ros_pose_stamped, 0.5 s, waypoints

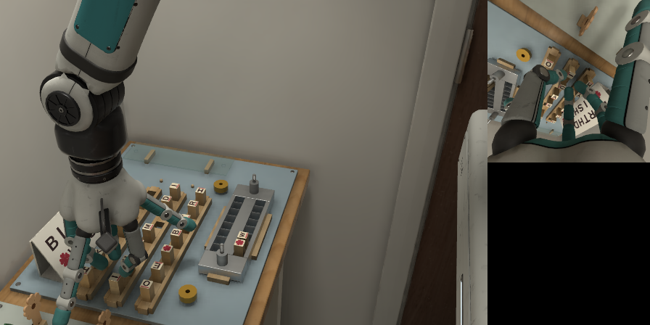R 565 -15 66, -1 0 -100, 93 -36 -1, 21, tips 0 -18 146, 110 -36 132, 11 15 146, -11 15 147, -108 -35 134. Base. Camera 234 445 597, 25 -78 -57, -95 -31 0
pose: {position: {x: 0.5651, y: -0.0152, z: 0.0663}, orientation: {x: -0.824, y: -0.566, z: 0.003, w: 0.002}}
gripper: {position: 0.0208}
thumb: {thumb_x: 0.0000, thumb_y: -0.0184, thumb_z: 0.1462}
index: {index_x: 0.1105, index_y: -0.0356, index_z: 0.1315}
middle: {middle_x: 0.0106, middle_y: 0.0149, middle_z: 0.1462}
ring: {ring_x: -0.0108, ring_y: 0.0150, ring_z: 0.1466}
little: {little_x: -0.1076, little_y: -0.0353, little_z: 0.1338}
base: {forward: 0.0000, left: 0.0000, turn_left: 0.000}

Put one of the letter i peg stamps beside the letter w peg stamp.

pose: {position: {x: 0.5653, y: -0.0153, z: 0.0410}, orientation: {x: -0.824, y: -0.566, z: 0.000, w: 0.002}}
gripper: {position: 0.0209}
thumb: {thumb_x: 0.0000, thumb_y: -0.0185, thumb_z: 0.1462}
index: {index_x: 0.1132, index_y: -0.0366, index_z: 0.1288}
middle: {middle_x: 0.0105, middle_y: 0.0151, middle_z: 0.1462}
ring: {ring_x: -0.0108, ring_y: 0.0148, ring_z: 0.1462}
little: {little_x: -0.1102, little_y: -0.0363, little_z: 0.1314}
base: {forward: 0.0000, left: 0.0001, turn_left: 0.001}
